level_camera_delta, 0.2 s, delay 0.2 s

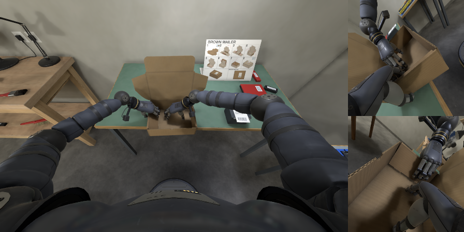R 6 641 432, -2 100 1, -100 -2 5, 95, tips 15 -10 123, 21 99 126, 5 102 124, -12 102 122, -27 100 104. L -151 616 430, 2 99 16, -100 3 -8, 50, tips 18 -26 126, 21 -91 126, 4 -90 126, -13 -86 122, -30 -91 109. Base. Head 0 55. Camera 1476, 0 82 57, 100 0 0

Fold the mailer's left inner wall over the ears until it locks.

R504516499499500498499t500502501i500502500m499500501r500500500l500502500 L499501503500500500488t502491499i500502500m500504500r500505500l500498499
